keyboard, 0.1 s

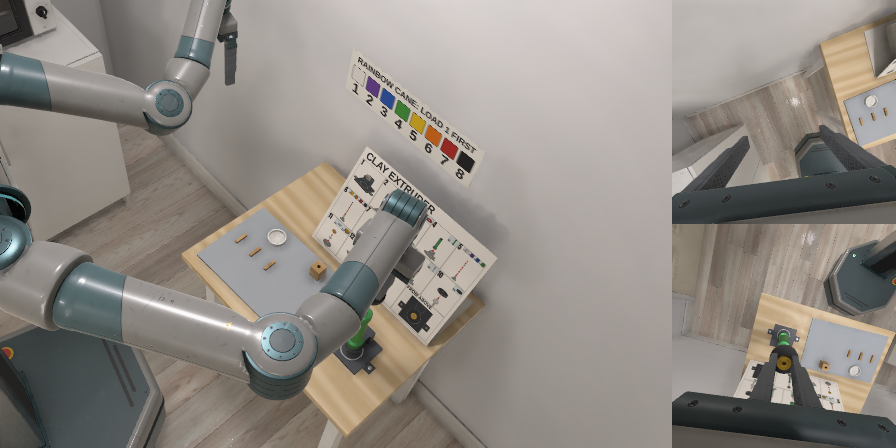R 230 1122 645, 0 100 0, -78 0 62, 24. L -152 1123 1270, 0 100 0, 52 0 -85, 128. Base. Camera 1434, 11 81 58, 99 -13 0

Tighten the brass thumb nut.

R> e11 x6
